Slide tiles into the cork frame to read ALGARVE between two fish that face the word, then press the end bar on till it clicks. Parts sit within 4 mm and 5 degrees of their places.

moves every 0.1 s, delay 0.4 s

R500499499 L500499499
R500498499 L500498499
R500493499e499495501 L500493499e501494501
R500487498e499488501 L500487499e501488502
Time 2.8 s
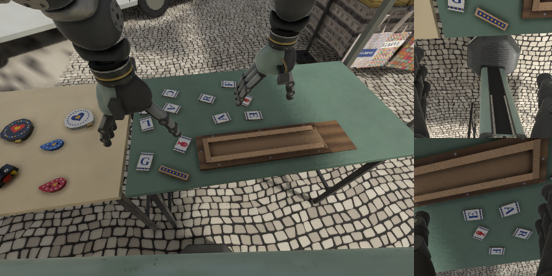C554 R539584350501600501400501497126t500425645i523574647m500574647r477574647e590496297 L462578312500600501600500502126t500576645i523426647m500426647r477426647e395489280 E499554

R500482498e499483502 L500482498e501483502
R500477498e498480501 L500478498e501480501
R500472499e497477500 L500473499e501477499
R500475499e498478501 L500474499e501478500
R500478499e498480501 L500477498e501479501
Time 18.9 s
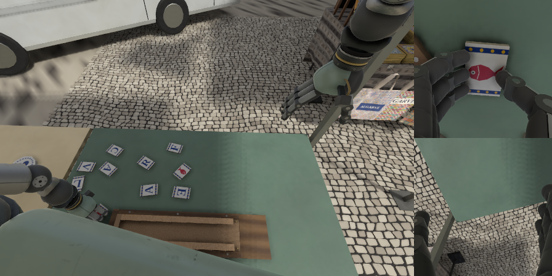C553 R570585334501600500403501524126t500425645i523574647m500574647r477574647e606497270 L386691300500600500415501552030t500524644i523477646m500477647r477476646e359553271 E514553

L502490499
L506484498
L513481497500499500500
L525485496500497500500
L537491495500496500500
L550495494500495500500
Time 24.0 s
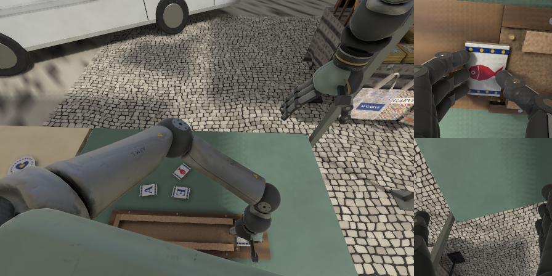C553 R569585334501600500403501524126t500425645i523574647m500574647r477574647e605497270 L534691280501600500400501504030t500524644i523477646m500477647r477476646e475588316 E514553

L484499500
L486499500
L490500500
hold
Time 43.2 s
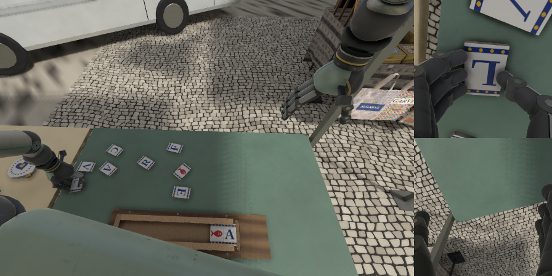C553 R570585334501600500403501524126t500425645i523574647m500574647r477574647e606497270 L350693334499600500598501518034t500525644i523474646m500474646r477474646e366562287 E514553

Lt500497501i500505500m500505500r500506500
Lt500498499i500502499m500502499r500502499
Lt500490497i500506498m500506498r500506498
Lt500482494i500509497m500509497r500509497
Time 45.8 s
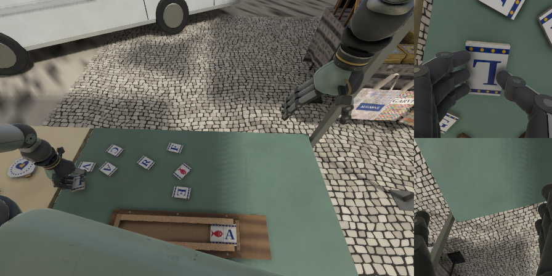C553 R570585334501600500403501524126t500425645i523574647m500574647r477574647e606497270 L359683332499600500595501532030t500525645i523477647m500477647r477477647e362555279 E514553

L565498481500469500500
L562499481500470500500e511509522
L564499482500470500500e517513529
L565499482500469500500e520516532
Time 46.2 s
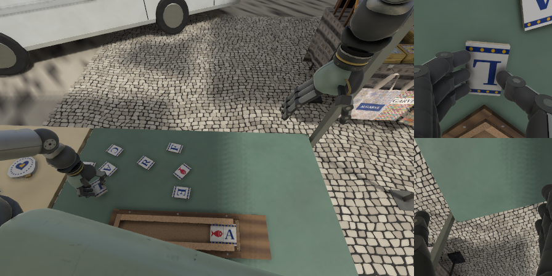C553 R570585334501600500403501524126t500425645i523574647m500574647r477574647e606497270 L385683324499600499574501567030t500525645i523477647m500477647r477477647e362555279 E514553

L564499480499469500500e525520534
L563499481499470500500e530522536
L565499481500469500500e538525538
L563499482500470500500e543525537
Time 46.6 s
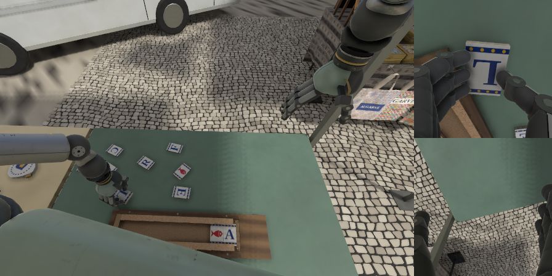C553 R570585334501600500403501524126t500425645i523574647m500574647r477574647e606497270 L413683317499600500537500593030t500525645i523477647m500477647r477477647e366559287 E514553

L564499482500470500500
L564499481500469500500
L563500481500469501500
L564500481500469501500
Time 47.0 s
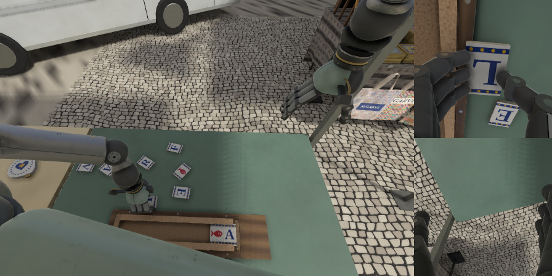C553 R570585334501600500403501524126t500425645i523574647m500574647r477574647e605497270 L441683308500600499492501600030t500525645i523477647m500477647r477477647e379569302 E514553

L564499481500470500500e572516522
L564499482500469500500e579502523
L565499482500469500500e584496517
L563500481500470500500e580494508
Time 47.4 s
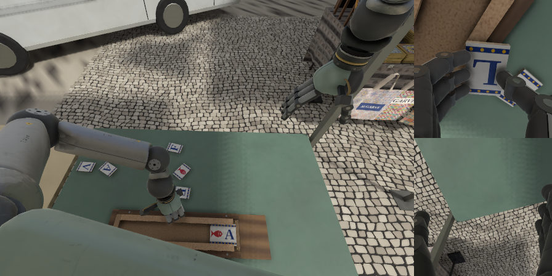C553 R570585334501600500403501524126t500425645i523574647m500574647r477574647e605497270 L469683300500600499449501586030t500525645i523477647m500477647r477477647e402581316 E514553

L562499481500470500500e574496498
L562499482500472500500e571496491
L559499483500477500500e562499485
L552501484500482500500e552500482
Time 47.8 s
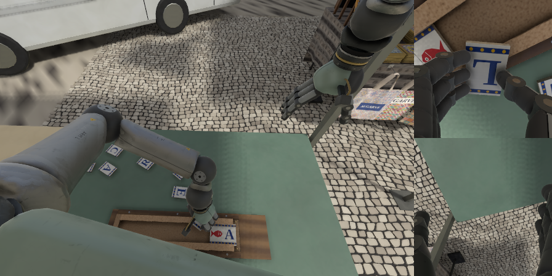C553 R570585334501600500403501524126t500425645i523574647m500574647r477574647e605497270 L498682292501600499416501555030t500525645i523477647m500477647r477477647e436585325 E514553

L541503487500488499500e539502482
L528509491501493499500e525505485
L516514494
L507514497
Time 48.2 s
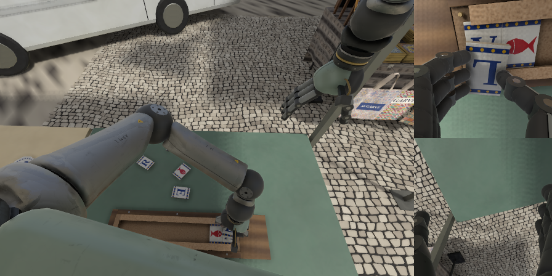C553 R569585334501600500403501524126t500425645i523574647m500574647r477574647e605497270 L525682284500600499401500516030t500525645i523477647m500477647r477477647e467584321 E514553

L502510499
L499505500
hold
hold
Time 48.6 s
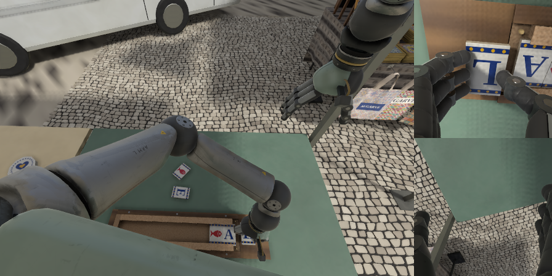C553 R569585334501600500403501524126t500425645i523574647m500574647r477574647e604497270 L539687280500600500400500504030t500525645i523477647m500477647r477477647e480586314 E514553

hold
hold
hold
L498499499
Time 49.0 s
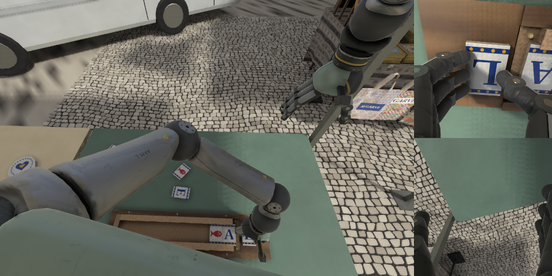C553 R569585334501600500403501524126t500425645i523574647m500574647r477574647e605497270 L540690280501600500400501504030t500525645i523477647m500477647r477477647e480588313 E514553

L497499499
hold
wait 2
L496501499
L493503498
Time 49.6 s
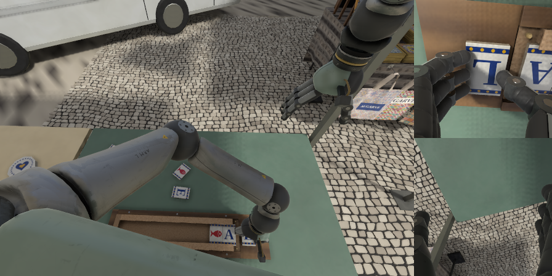C553 R569585334501600500403501524126t500425645i523574647m500574647r477574647e605497270 L539690280501600500400501504030t500525645i523477647m500477647r477477647e480588313 E514553

L491503498
L490501498
L489501499
L489501500
L488500500
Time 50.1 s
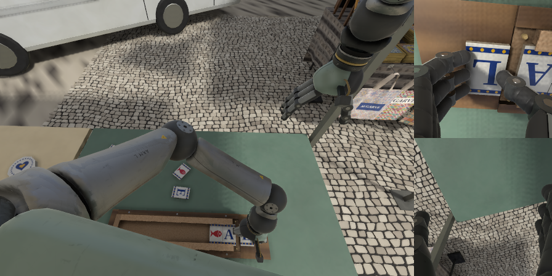C553 R569585334501600500403500524126t500425645i523574647m500574647r477574647e605497270 L537691280501600500400501504030t500525645i523477647m500477646r477477647e479588314 E514553

L486500500t500482493r500510497
L484500500
L483500500
L482500501
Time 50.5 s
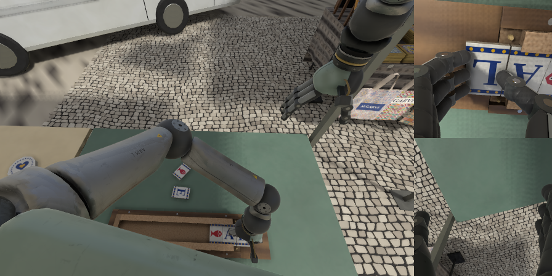C553 R569585334501600500403501524126t500425645i523574647m500574647r477574647e605497270 L533691280501600500400501504030t500525645i523477647m500477646r477477646e476589315 E514553

L483500500
L486500500
L490500499e495497504
hold
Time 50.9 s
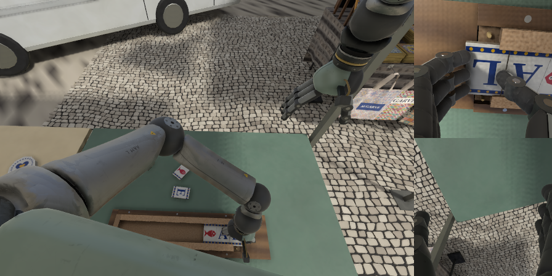C553 R569585334501600500403500524126t500425645i523574647m500574647r477574647e605497270 L527691280501600500400501504030t500525645i523477647m500477646r477477646e471589317 E514553

hold
hold
L499499499t500484495i500508498m500508498r500508498
L499497499t500495498i500499499m500500499r500500499
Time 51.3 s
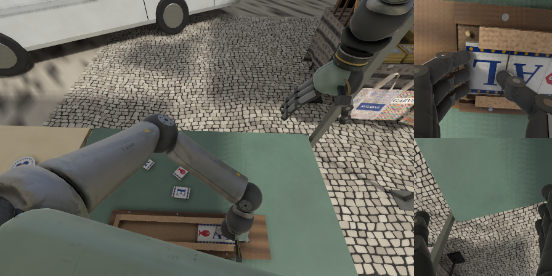C553 R570585334501600500403501524126t500425645i523574647m500574647r477574647e605497270 L522691280501600500400501504030t500525645i523477647m500477646r477477646e467588319 E514553

L499494500t500508500i500490500m500490500r500490500
L498490500t500513500i500487500m500487500r500487500
L493485500
L487482499
L474486500500501500500
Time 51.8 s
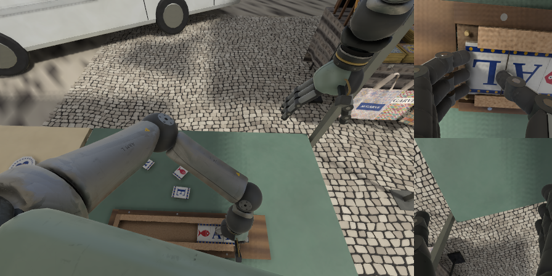C553 R569585334501600500403501524126t500425645i523574647m500574647r477574647e605497270 L522690280501600500400501504030t500524644i523476646m500476646r477476646e467588319 E514553

L461491501
L447496501500502500500
L438498501499503500500e445492510
L433499501e438489507
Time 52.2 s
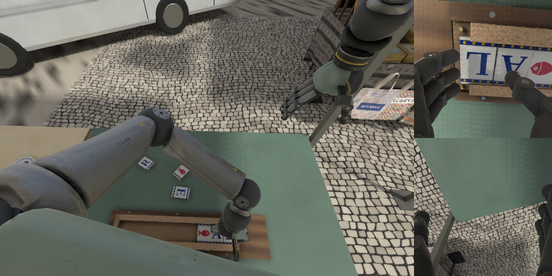C553 R569585334501600500403500524126t500425645i523574647m500574647r477574647e605497270 L518684280501600500400501505054t500536645i523465646m500465646r477465646e464585322 E514553

L433499501500502500500e433488501
L431500500500503500500e426486494
L431499500500503500500
L433499501500502500500
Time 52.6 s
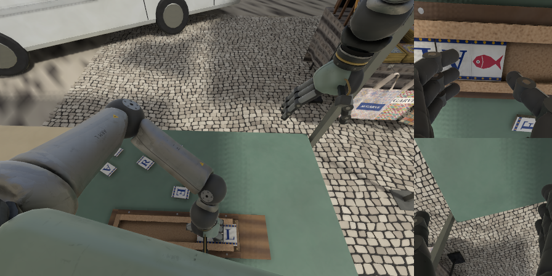C553 R569585334501600500403500524126t500425645i523574647m500574647r477574647e605497270 L494683282501600500400501508055t500537645i523464646m500464646r477464646e445582326 E514553

L432499501500502500500e415475464
L432500501500503500500e417471452
L434499501500503500500e425469442
L434499501500502500500e434469433
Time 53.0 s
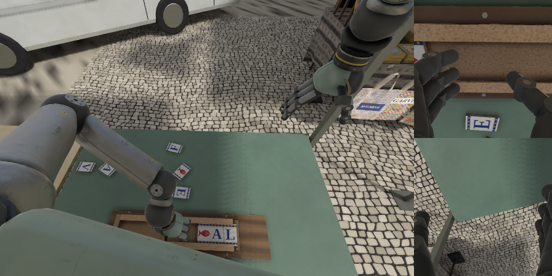C553 R570585334501600500403501524126t500425645i523574647m500574647r477574647e605497269 L465683283501600500401501512056t500537645i523464646m500464646r477464646e414577324 E514553

L438500501500502500500e445476426
L438500501500503500500e458479424
L432500502501503500500
L431499503501503500500
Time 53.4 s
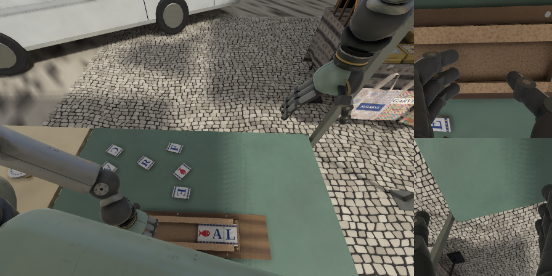C553 R570585334501600500403501524126t500425645i523574647m500574647r477574647e606497270 L435683284501600499401501515056t500537645i523464646m500464646r477464646e378565303 E514553

L432499503500503501500e489478459
L432499502500503501500e494481470
L432499502501503500500
L433499501501503500500
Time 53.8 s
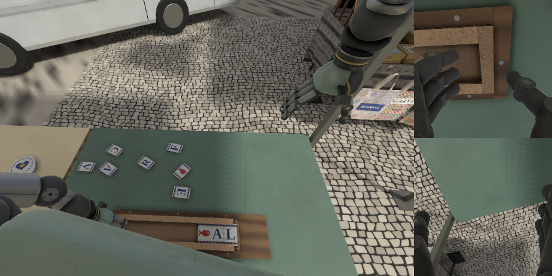C553 R570585335501600500403501524126t500425645i523574647m500574647r477574647e606497270 L406683285501600500402501519056t500537645i523464646m500464646r477464646e359554271 E514553

L436499501500502501500
L445499501500502501500
L454499501
L468499500500501500500
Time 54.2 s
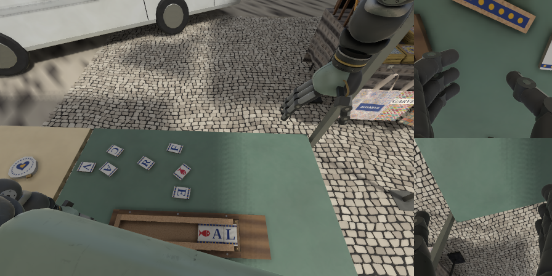C553 R570586335501600500403501524126t500425645i523574647m500574647r477574647e606497270 L375684287501600500403502523056t500537645i523464646m500464646r477464646e355546255 E514553

L481499500e500503500
L491499500
L498499499
hold
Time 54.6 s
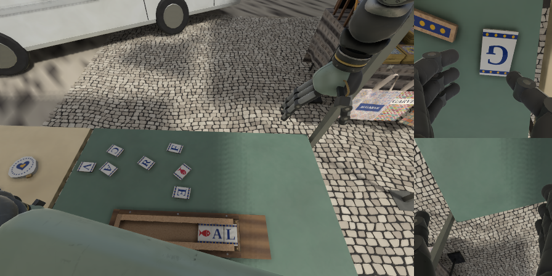C553 R570585335501600500403501524126t500425645i523574647m500574647r477574647e606497270 L353684288501600499403501526056t500537645i523464646m500464646r477464646e356543253 E514553

hold
hold
hold
L502499499
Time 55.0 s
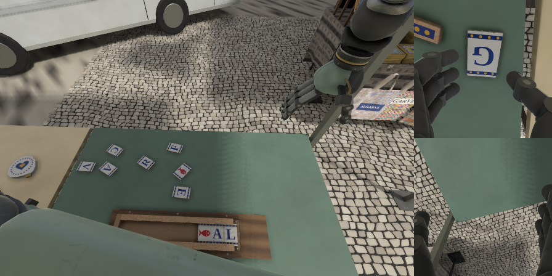C553 R570585335501600500403501524126t500425645i523574647m500574647r477574647e606497270 L349683288501600499404501526056t500537645i523464646m500464646r477464646e355543252 E514553

L503499498
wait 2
L501507498t500499500i500501500m500501500r500501500
L500515498t500496500i500504500m500504500r500504500
L499517498t500495500i500505500m500505500r500505500
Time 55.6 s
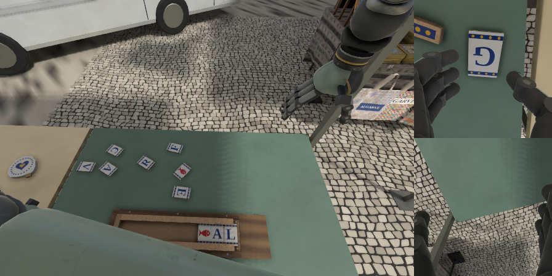C553 R570585335501600500403501524126t500425645i523574647m500574647r477574647e606497270 L349683288501600499404501526056t500537645i523464646m500464646r477464646e355543252 E514553

L500515497t500495500i500505500m500505500r500505500
L500512497t500495500i500505500m500505500r500505500e501506515
L500508498t500495500i500505500m500505500r500505500e501505514
L501505499t500498500i500501500m500501500r500501500e501504510
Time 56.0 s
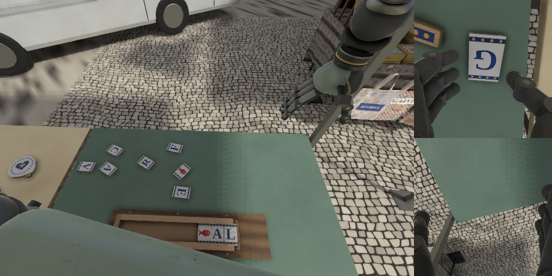C553 R570585335501600500403501524126t500425645i523574647m500574647r477574647e606497270 L349686288501600499404501526054t500537645i523465647m500465646r477465646e355545255 E514553

L501503500t500490498i500505499m500505499r500505499e501503507
L500501499t500498500i500501500m500501500r500501500
Lt500493498i500504499m500504499r500504499
Lt500493499i500504500m500504500r500505500
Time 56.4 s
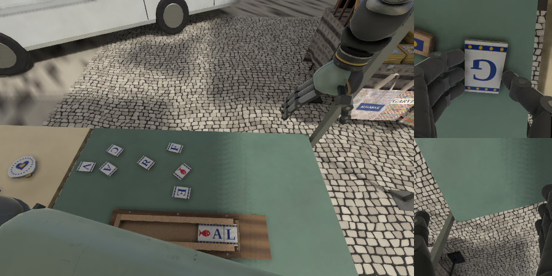C553 R570585335501600500403501524126t500425645i523574647m500574647r477574647e606497270 L349692287501600499404501526042t500531645i523471647m500471646r477471647e356548261 E514553

L501500499t500495499r500504500
Lt500496500i500504500m500503500r500504500
Lt500488496i500507498m500507498r500507498
Lt500479492i500512497m500511497r500511497
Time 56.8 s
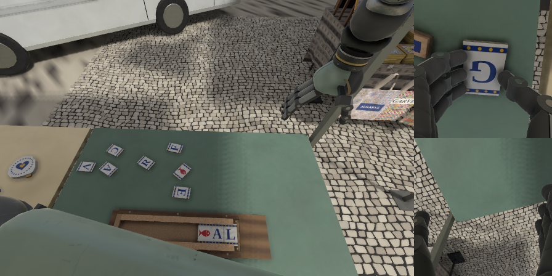C553 R570585335501600500403501524126t500425645i523574647m500574647r477574647e606497270 L349694287501600499404501526035t500526644i523474646m500474646r477473646e357548263 E514553

Lt500478491i500512496m500512496r500512496
hold
hold
L500499499
L500496499
L501493499
L501493499
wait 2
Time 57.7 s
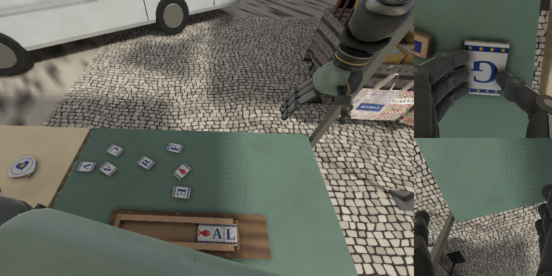C553 R570585335501600500403501524126t500425645i523574647m500574647r477574647e606497270 L349693287501600500404501526030t500524644i523476646m500476646r477476646e356548263 E514553

hold
L501495500
L502490499
L506483498
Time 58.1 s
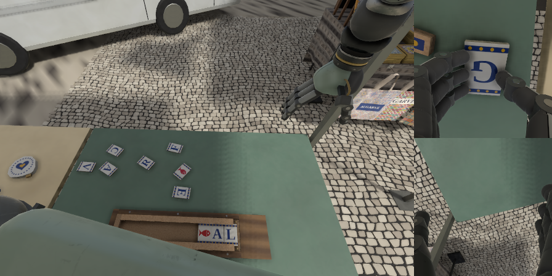C553 R570585335501600500403501524126t500425645i523574647m500574647r477574647e606497270 L349692287501600499404501526030t500524644i523476646m500476646r477476646e356547261 E514553

L513480498
L524483498
L536489498500499501500
L548495498500498501500
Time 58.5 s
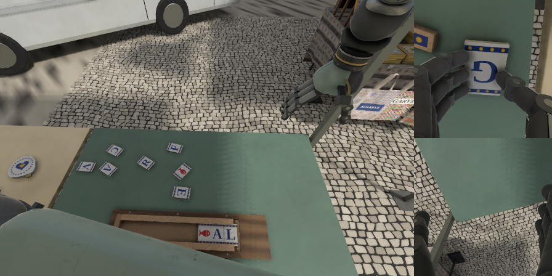C553 R570585335501600500403501524126t500425645i523574647m500574647r477574647e606497270 L350689287501600499403501526030t500524644i523476646m500476646r477476646e356546259 E514553

L556498497500498500500
L563499497500498499500
L564499497500498500500
L564499497500498500500
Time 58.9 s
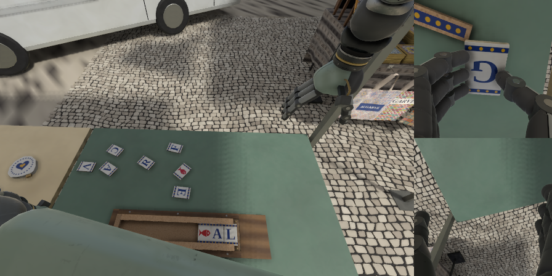C553 R570585335501600500403501524126t500425645i523574647m500574647r477574647e606497270 L362683287500600500403500525030t500524644i523476646m500476646r477476646e356541255 E514553

L564499497500497499500
L563499497
L563500497500498500500
L564500496500498500500
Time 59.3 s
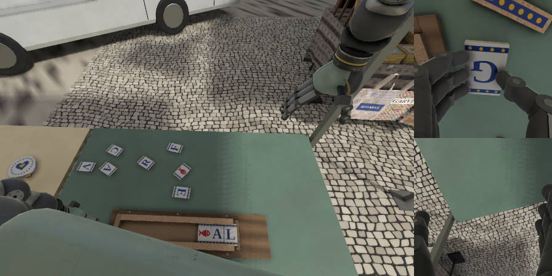C553 R570585335501600500403501524126t500425645i523574647m500574647r477574647e606497270 L389683286500600500402501522030t500524644i523476646m500476646r477476646e356544260 E514553

L564499497500498500500e528537552
L563499497500498500500
L562499498500498500500
L563500496500497500500
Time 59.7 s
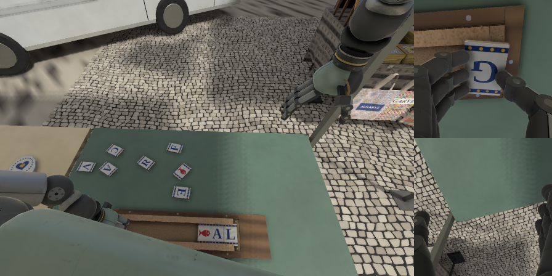C553 R570585335501600500403501524126t500425645i523574647m500574647r477574647e606497270 L418683284501600500402501518030t500524644i523476646m500476646r477476646e360556273 E514553

L564500497500497501500
L564500497500497501500e577533546
L565499498500497500500e580527536
L565499497e583515532
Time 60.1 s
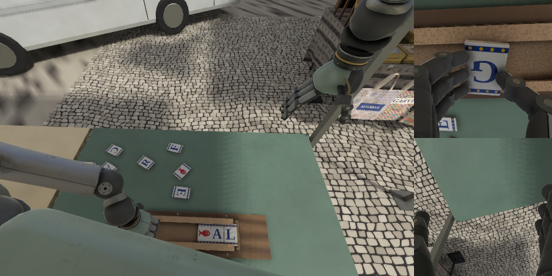C553 R570585334501600500403501524126t500425645i523574647m500574647r477574647e605497270 L445683283501600500401501516030t500524644i523476646m500476646r477476646e375572296 E514553

L564500496500498500500e589499531
L565500497500497500500e588491523
L564499497500497500500e580491511
L564499496500498500500e572492502
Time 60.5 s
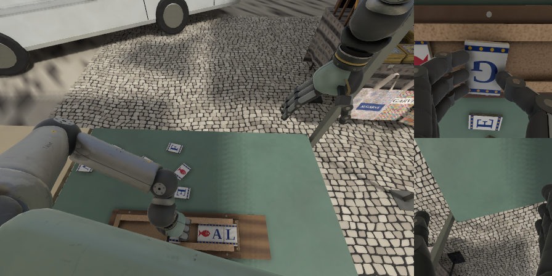C553 R570585334501600500403501524126t500425645i523574647m500574647r477574647e605497270 L473683282501600500401501512030t500524644i523476646m500476646r477476646e406587315 E514553

L563500497500498500500e567490496
L563499497500498500500e560493490
L559499497e550498486
L551501497500499499500e539502484
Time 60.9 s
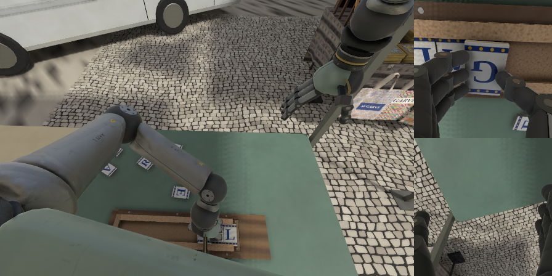C553 R569585334501600500403501524126t500425645i523574647m500574647r477574647e605497270 L501683281501600500400501508030t500524644i523476646m500476646r477476646e443586324 E514553

L540505498500499499500e530502485
L526511499
L515515499
L505513499
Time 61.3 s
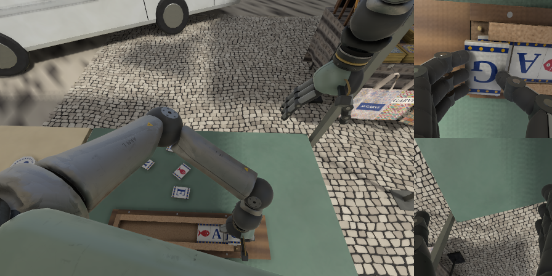C553 R569585334501600500403501524126t500425645i523574647m500574647r477574647e605497270 L528683280500600500400500506030t500524644i523476646m500476646r477476646e470583320 E514553

L500509499
hold
hold
hold
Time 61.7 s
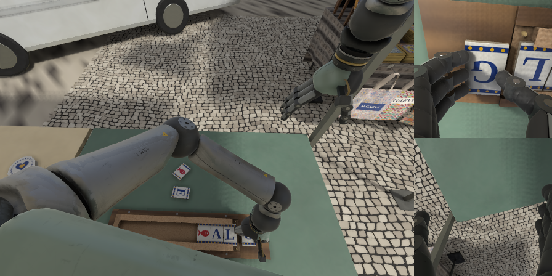C553 R569585334501600500403501524126t500425645i523574647m500574647r477574647e604497270 L539688280500600500400500505030t500524644i523476646m500476646r477476646e480586314 E514553

hold
hold
L497499500
hold
hold
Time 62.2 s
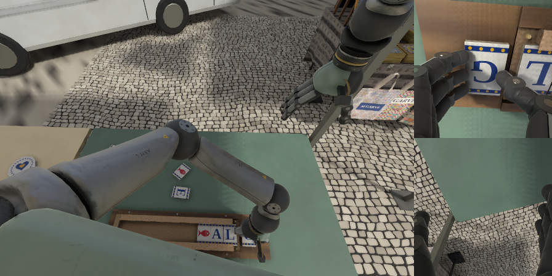C553 R569585334501600500403501524126t500425645i523574647m500574647r477574647e605497270 L539690280501600500400501505030t500524644i523476646m500476646r477476646e480587313 E514553

hold
L497501499
L494503499
L491503499
L490501499
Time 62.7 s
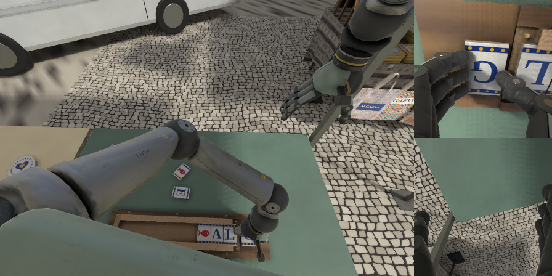C553 R569585334501600500403501524126t500425645i523574647m500574647r477574647e605497270 L539690280501600500400501505030t500524644i523476646m500476646r477476646e480587314 E514553

L488500500
L488500500
L487500500
L487500500
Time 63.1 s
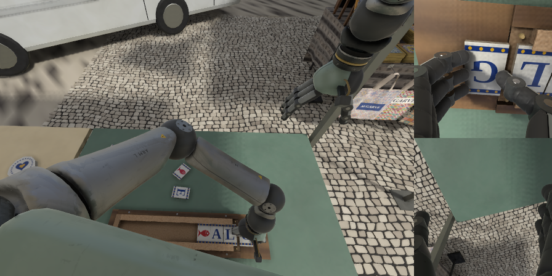C553 R569585334501600500403500524126t500425645i523574647m500574647r477574647e605497270 L536691280501600500400501505030t500524644i523476646m500476646r477476646e478588314 E514553

L485500500
L483500500
L482500500
L483500500
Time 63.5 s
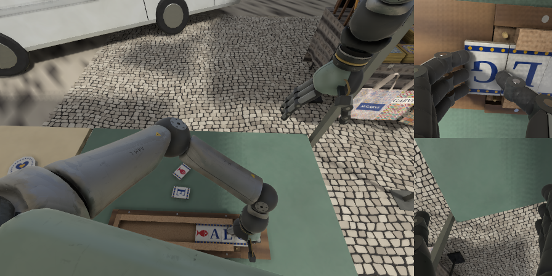C553 R569585334501600500403501524126t500425645i523574647m500574647r477574647e605497270 L531691280501600500400501505030t500524644i523476646m500476646r477476646e475588316 E514553

L487500500e492497505
L491499499
L495499499
hold
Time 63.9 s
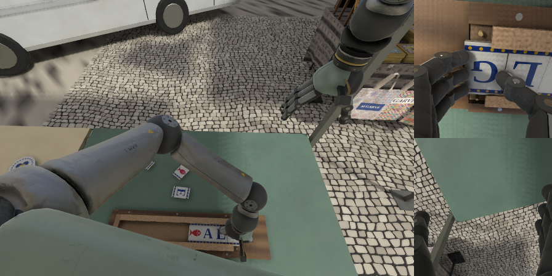C553 R569585334501600500403500524126t500425645i523574647m500574647r477574647e605497270 L525691281501600500400501505030t500524644i523476646m500476646r477476646e469588318 E514553

hold
L499499499t500481493i500510497m500510497r500510497
L499497499t500493497i500501499m500501499r500501499
L499494500t500508500i500492500m500491500r500491500
